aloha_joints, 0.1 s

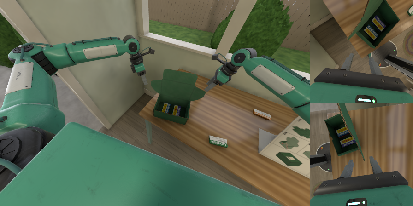R joints 79 34 -75 86 92 -82 -32, 665 -113 256, 2 34 -94, 99 -12 -2, 51. L joints 92 57 -92 105 99 -78 -8, 575 261 265, 3 -24 -97, -82 -56 12, 50. Torso joints 681. Base. Camera 125 28 685, 57 21 -79, 35 -94 0
[1.613, 0.992, -1.606, 1.840, 1.734, -1.363, -0.132, 0.45, 1.383, 0.585, -1.303, 1.501, 1.602, -1.439, -0.559, 0.47, 0.681, 0.000, 0.000, 0.000]

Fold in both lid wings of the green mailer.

[1.576, 0.950, -1.570, 1.726, 1.760, -1.342, -0.408, 0.45, 1.383, 0.584, -1.304, 1.499, 1.602, -1.439, -0.560, 0.47, 0.681, 0.000, 0.000, 0.000]
